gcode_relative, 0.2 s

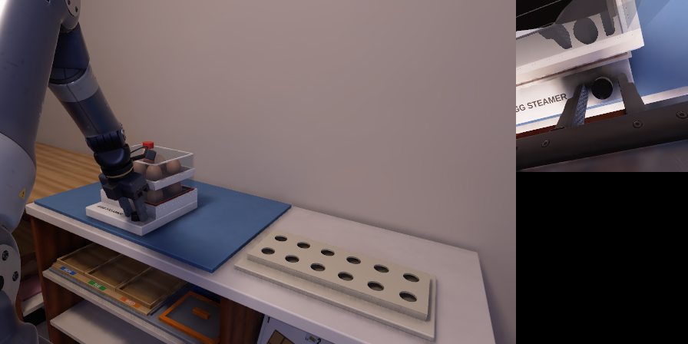R 528 284 58, 31 0 -95, 1 -100 1, 42. Base. Camera -15 -344 426, 85 44 -29, 48 -88 6

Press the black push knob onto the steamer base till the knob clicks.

G4 P0
